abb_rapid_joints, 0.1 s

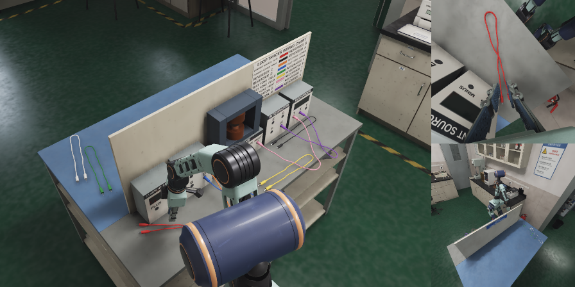R joints 27 14 19 125 3 33 -69, 445 -36 933, 16 9 -98, -84 54 -9, 20. Torso joints 333. Base. Camera -254 390 2096, 52 -49 -70, -68 -73 0
MoveAbsJ [26.8,14.5,19.3,125.1,3.2,32.7,-68.8], vmax, fine, tool0;
g_MoveTo 20.5;
Set_torso [332.7];
Set_base [0.0,0.0,0.0];

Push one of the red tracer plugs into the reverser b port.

MoveAbsJ [18.3,17.2,18.6,123.6,-0.2,28.4,-57.7], vmax, fine, tool0;
Set_base [0.0,-0.2,0.0];
